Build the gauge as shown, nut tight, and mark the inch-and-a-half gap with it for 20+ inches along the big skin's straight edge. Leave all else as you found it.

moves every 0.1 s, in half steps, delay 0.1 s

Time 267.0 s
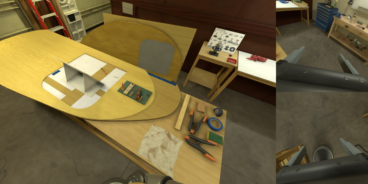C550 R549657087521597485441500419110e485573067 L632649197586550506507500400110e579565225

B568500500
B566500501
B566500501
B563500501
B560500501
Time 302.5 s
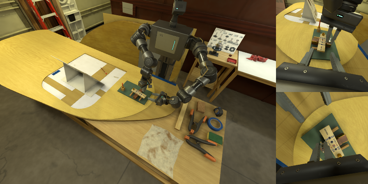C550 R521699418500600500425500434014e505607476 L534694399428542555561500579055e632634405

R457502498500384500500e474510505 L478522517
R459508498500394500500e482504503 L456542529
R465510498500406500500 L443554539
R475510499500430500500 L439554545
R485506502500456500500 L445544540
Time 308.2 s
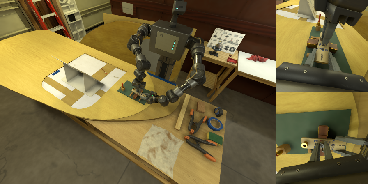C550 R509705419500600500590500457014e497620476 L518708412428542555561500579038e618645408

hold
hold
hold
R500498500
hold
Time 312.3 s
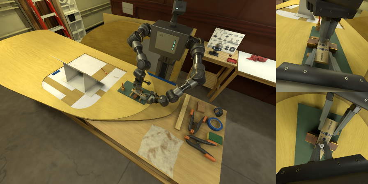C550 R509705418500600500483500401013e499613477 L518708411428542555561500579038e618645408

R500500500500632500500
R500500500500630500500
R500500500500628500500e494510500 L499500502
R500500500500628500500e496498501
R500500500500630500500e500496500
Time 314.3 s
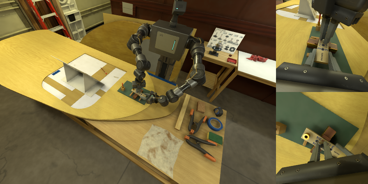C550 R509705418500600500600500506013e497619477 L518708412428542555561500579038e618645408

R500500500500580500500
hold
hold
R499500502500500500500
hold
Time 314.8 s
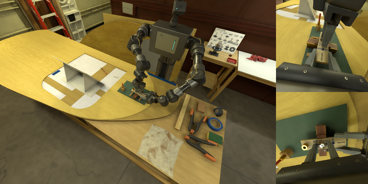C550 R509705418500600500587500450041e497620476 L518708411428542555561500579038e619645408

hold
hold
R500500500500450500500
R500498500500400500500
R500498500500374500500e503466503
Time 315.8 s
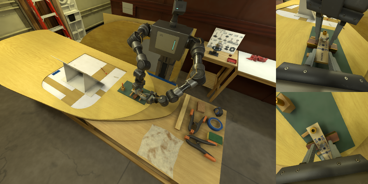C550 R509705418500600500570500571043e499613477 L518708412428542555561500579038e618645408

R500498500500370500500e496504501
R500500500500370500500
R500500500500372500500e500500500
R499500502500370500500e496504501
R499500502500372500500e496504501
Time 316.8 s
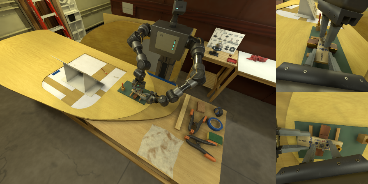C550 R509705418500600500400500500043e499613477 L518708412428542555561500579038e618645408

R500498500500370500500e498498501
R500500500500370500500e498498501
R500500500500368500500e500500500
R500500500500370500500e500500500
R500500500500372500500e502494501
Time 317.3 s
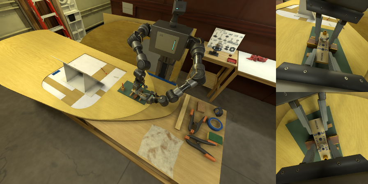C550 R509705418500600500447500415043e499613477 L518708412428542555561500579038e618645408

R499500502500372500500
R500500500500370500500
R500498500500378500460
R502500501500426500460
R500498500500482500462
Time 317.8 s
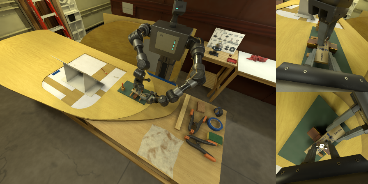C550 R509705418500600500548500412032e501608477 L518708412428542555561500579038e618645408

R499500502500546500500
R500500500500590500500
R500500500500618500500
R500500500500626500500
R500500500500630500500
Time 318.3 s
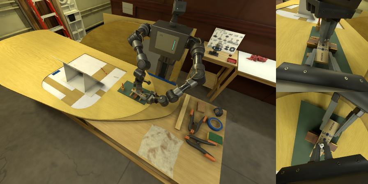C550 R509705418500600500481500402013e499612477 L518708412428542555561500579038e618645408

R500500500500628500500
R500500500498630499500
R500500500498630499500
R500500500500630500500e496516499
R500500500500628500500e498506499
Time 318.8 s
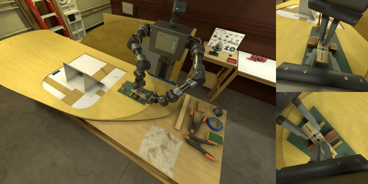C550 R509705419500600500407500464013e497618477 L518708412428542555561500579038e618645408

R500500500500630500500e500500500
R500500500500630500500e500500500
R500500500500630500500e500500500
R500500500500632500500e500498500
R500500500500630500500e500498500
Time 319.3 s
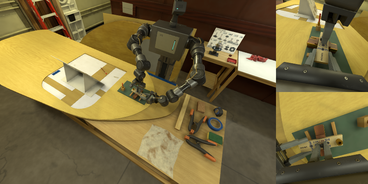C550 R509705418500600500427500568013e497619477 L518708412428542555561500579038e619645408

R500500500500630500500e500500500
R500500500500628500500e500500500
R500500500500630500500e500500500
R500500500500630500500e500502500
R500500500500632500500e500502500
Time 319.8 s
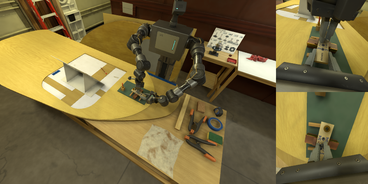C550 R509705418500600500529500596013e497619477 L518708412428542555561500579038e618645408

R500500500500630500500e496500501
R500500500500628500500e500498500
R499500502500630500500e500500500
R499500502500632500500e500502500
R500500500500632500500e500504500
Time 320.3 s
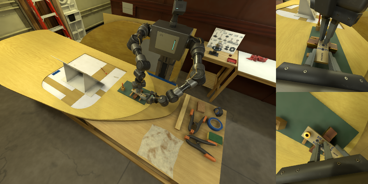C550 R509705418500600500599500515013e497619477 L518708412428542555561500579038e618645408

R500500500500620500530
R500500500500580500500
R500500500500534500500
hold
hold
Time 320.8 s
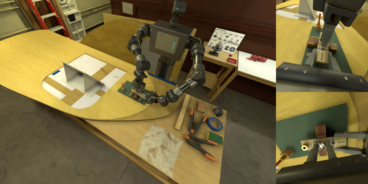C550 R509705418500600500586500448034e497621476 L518708412428542555561500579038e618645408

hold
hold
hold
R500500500500450500500
R500500500500400500500
R500500500500374500500
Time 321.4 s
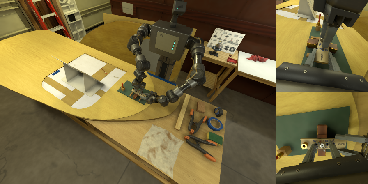C550 R509705418500600500595500467043e497620476 L518708412428542555561500579038e618645408

R499500502500372500500e503466503
R499498502500372500500
R499498502500372500500
R502500501500370500500e504488501
R500500500500372500500e500500500
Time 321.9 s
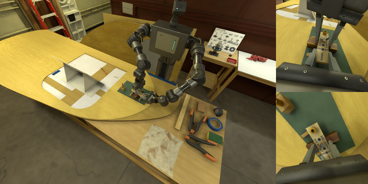C550 R509705419500600500571500570043e499613477 L518708412428542555561500579038e618645408

R500500500500372500500e498506499
R498500499500370500500e500500500
R500500500500370500500e500500500
R500500500500370500500e500500500
R500500500500372500500e500500500
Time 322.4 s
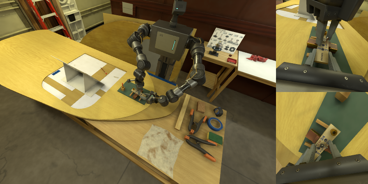C550 R509705418500600500457500590043e499613477 L518708412428542555561500579038e618645408

R500500500500372500500e500500500
R500498500500370500500e502494501
R500498500500370500500e498498501
R500500500500370500500e498500501
R500500500500372500500e498500501
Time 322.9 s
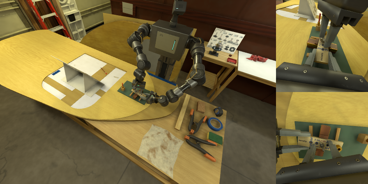C550 R509705418500600500401500512043e499613477 L518708412428542555561500579038e618645408

R500500500500372500500e498500501
R499500502500372500500e498498501
R499500502500372500500e500498500
R500500500500368500500e500500500
R500500500500368500500e500500500
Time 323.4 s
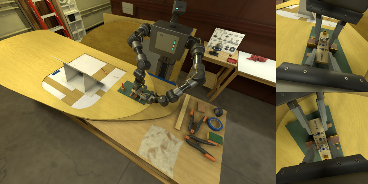C550 R509705418500600500445500416043e499613477 L518708412428542555561500579038e618645408

R500500500500372500500
R500498500500370500500
R500498500500380500460
R500500500500426500460
R502500501500484500460
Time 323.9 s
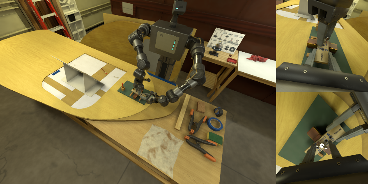C550 R509705418500600500547500412041e501609477 L518708412428542555561500579038e618645408

R500500500500546500467
R500500500500590500500
R500500500500618500500
R500500500500626500500e482538499
R500500500500628500500
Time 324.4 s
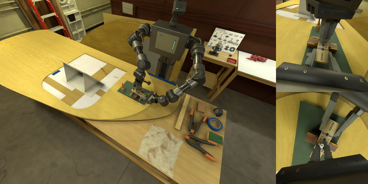C550 R509705418500600500491500400013e500611477 L518708411428542555561500579038e618645408

R500500500500630500500
R500500500500630500500
R500500500498630499500e494516500
R499500502498630499500e498502501
R499500502500630500500e496500501
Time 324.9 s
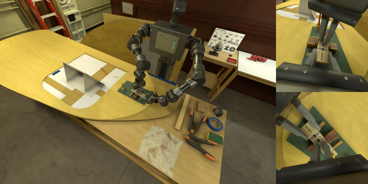C550 R509705418500600500406500465013e497619477 L518708411428542555561500579038e618645408

R500500500500630500500e500500500
R500500500500630500500e500498500
R500500500500630500500e500498500
R500500500500632500500e500498500
R500500500500630500500e500500500
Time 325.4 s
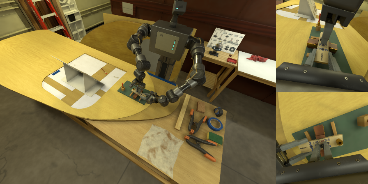C550 R509705418500600500436500577013e497619477 L518708412428542555561500579038e618645408

R500500500500630500500e500502500
R500500500500630500500e500500500
R500500500500632500500e500498500
R500500500500630500500e500500500
R500500500500630500500e500502500
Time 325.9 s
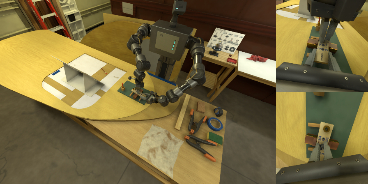C550 R509705418500600500531500595013e497619477 L518708412428542555561500579038e618645408

R500500500500630500500e500502500
R500500500500632500500e500498500
R500500500500630500500e500498500
R500500500500628500500e500500500
R500500500500630500500e500502500
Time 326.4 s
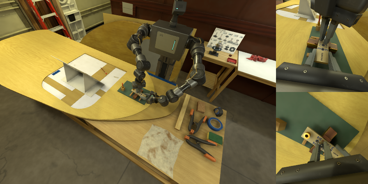C550 R509705418500600500599500514013e497619477 L518708412428542555561500579038e618645408

R500500500500624500530
R500500500500582500500
R500500500500534500500
hold
hold
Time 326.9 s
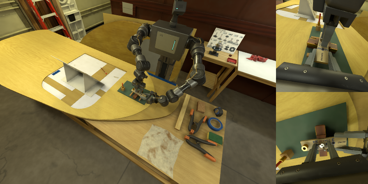C550 R509705418500600500585500447041e498621476 L518708411428542555561500579038e618645408

R499500502
hold
hold
hold
R500500500500450500500
R500500500500400500500e501472502
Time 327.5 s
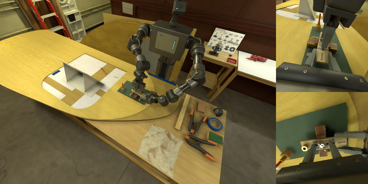C550 R509706418500600500586500449043e497621476 L518708412428542555561500579038e618645408

R500498500500374500500
R501498502500372500500
R502500501500372500500
R500500500500370500500e504484501
R500500500500370500500e500498500
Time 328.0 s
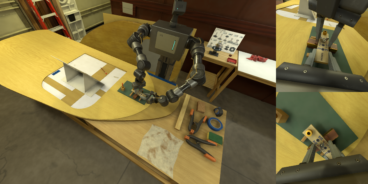C550 R509706418500600500579500561043e499614477 L518708412428542555561500579038e618645408

R500498500500370500500e498498501
R499500502500370500500e498498501
R499500502500372500500e498498501
R500500500500370500500e500500500
R500500500500378500460e500500500
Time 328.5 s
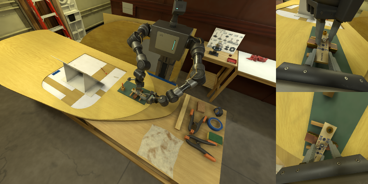C550 R509706419500600500491500600043e499613477 L518708412428542555561500579038e618645408

R500498500500420500460
R500498500500466500460
R500500500500494500460
hold
hold
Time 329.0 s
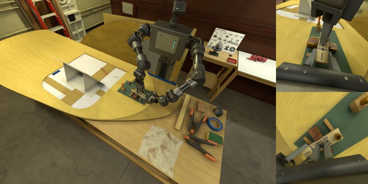C550 R509705418500600500447500585013e499613477 L518708412428542555561500579038e618645408

hold
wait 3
R500500500500532500500
R500500500500564500500
R500500500500582500500
R500500500500584500500
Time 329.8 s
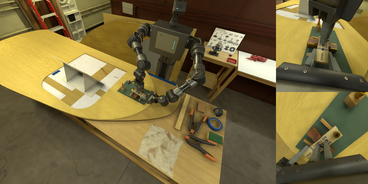C550 R509705418500600500465500594013e499614477 L518708412428542555561500579038e618645408

R500500500500586500500
R500500500500586500500
R500500500500586500500e494510500
R500500500500586500500
R500500500500588500500e500498500
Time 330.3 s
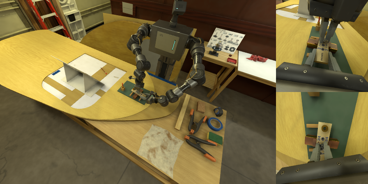C550 R509705418500600500536500593013e497619477 L518708412429542556561500579038e618645408

R498500499500588500500
R498500499500588500500e496498501
R498500499500586500500e500500500
R498500499500568500500
R498500499500550500500e500498500
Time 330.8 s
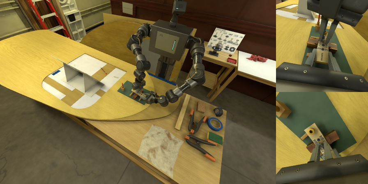C550 R509705419500600500588500547013e497619477 L518708412429543556562500578038e618645409

R498500499500538500500
R498500499500534500500
R498500499500534500500
R499500498500534500500
R499500498500534500500e500496500
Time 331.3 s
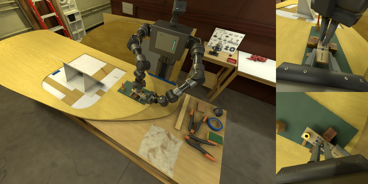C550 R509705419500600500599500516013e497620477 L518708412429543557563500578038e617645409

R498500499500536500500
R498500499500536500500
R499500498500536500500
R497500497500536500500e500498500
R496500499499536502500
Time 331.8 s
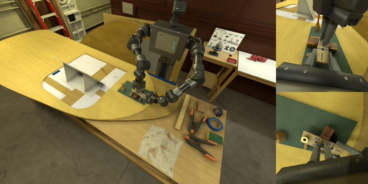C550 R509705419500600500600500492014e497619477 L518708412430543557563500578038e617645409

R496500499499536502500
R500500500500494500500 L500500500500500500500
hold
hold
hold
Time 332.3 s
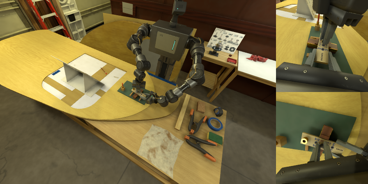C550 R509705419500600500599500487013e497619477 L518708412430542557563500578038e617645409

hold
R500500500500500500517
hold
hold
hold
hold
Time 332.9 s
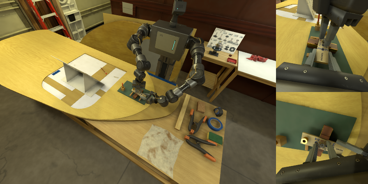C550 R509705419500600500599500488030e498619477 L518708412429542557563500578038e617645409

hold
R500494500
R500476500
R498452501500498500500e496458507
R488422505500494500500e492432514
R467412513500486500500
R430436525500472500500
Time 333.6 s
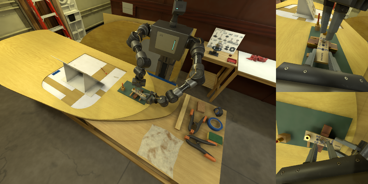C550 R509697419500600500599500490030e497611478 L518708411429542557563500578038e617645409

R398470537500460500500
R379494542500454500500
R381500542501454498500
R393502539500458500500
R413504533502464501500
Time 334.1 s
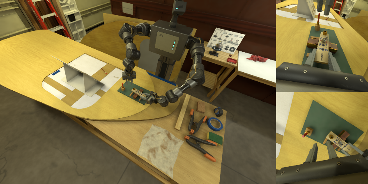C550 R485688428500600500598500522030e480602488 L518708411429542557563500578038e617645409

R446512520502478501500
R474518509500490500500
R493514502
hold
hold
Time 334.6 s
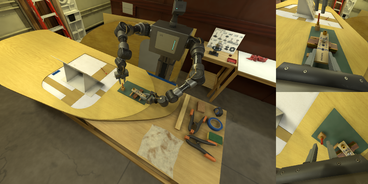C550 R473691433501600500592499538030e472603493 L518708412429542557563500578038e617645409

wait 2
R499512502
R499526502
R499544504
R499552502499498502500
R499544502
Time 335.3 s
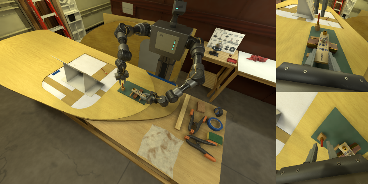C550 R473696433501600500592500538030e472606492 L518708412429542557563500578038e617645409

R500528500500500500500
R500512500
hold
R500500500
R499500502500500500470
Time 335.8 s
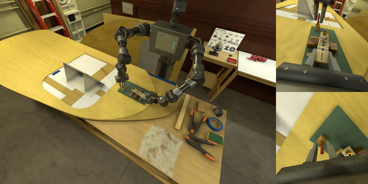C550 R473702433500600500592500538030e471610492 L518708412429542557563500578038e617645409

hold
hold
hold
hold
hold
R500482500
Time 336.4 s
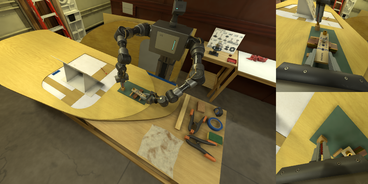C550 R472703434500600500592500538007e471610492 L518708412429542557563500578038e617645409

R502460499500498500500
R511430497500494500500
R528418496499486502500e522438504
R564440489497466503500e535444496
R596478484494450507500
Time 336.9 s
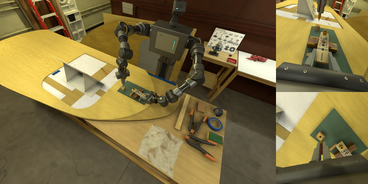C550 R476689433499600499589501545007e473602493 L518708411430543557563500578038e617645409

R608506481493444508500
R593508481491450510500
R568508487494464507500
R542504493494478505500
R518502497
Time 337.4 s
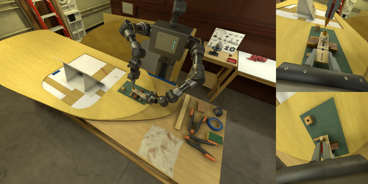C550 R498689428494600493565509576007e483597488 L518708411429542557563500578038e617645409

R506500500500496500500
hold
hold
hold
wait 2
R498510499498500499500
